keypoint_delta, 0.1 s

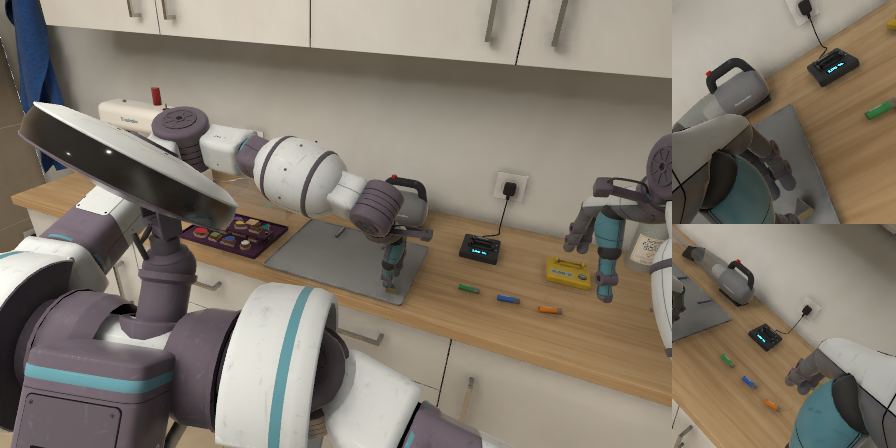R 437 389 596, 0 100 0, 16 0 99, 119, tips 21 -14 152, 30 130 154, 6 130 155. L 142 570 815, 0 100 1, -31 1 -95, 25, tips 21 -35 153, 34 -80 154, 9 -81 154. Base. Camera 623, 1 48 88, 100 -3 0

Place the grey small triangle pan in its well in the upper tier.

R500500500 L506508496500500496502499505t500500500i500500500m500500500 B500500500
